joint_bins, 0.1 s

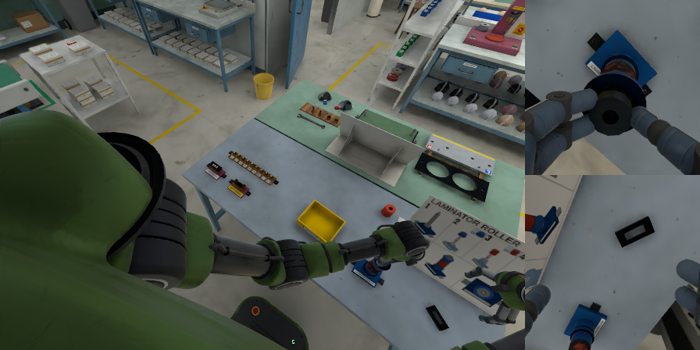R joints 34 16 94 35 -89 124, 536 -455 1081, 0 1 -100, -88 -48 0, 100, tips 0 -59 145, 12 58 146, -12 58 146. L joints -44 29 67 7 -61 168, 510 -209 1026, -5 8 -100, 57 -81 -10, 24, tips 0 21 144, 12 -20 146, -12 -20 146. Torso joints 832. Base. Camera 94 38 1829, 48 33 -81, 56 -83 0

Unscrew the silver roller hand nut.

128 128 128 128 128 128 202 128 128 128 128 128 128 128 128 128 128 128 128 135 126 116 20 128 138 132 128 121 131 128 121 131 128 128 128 128
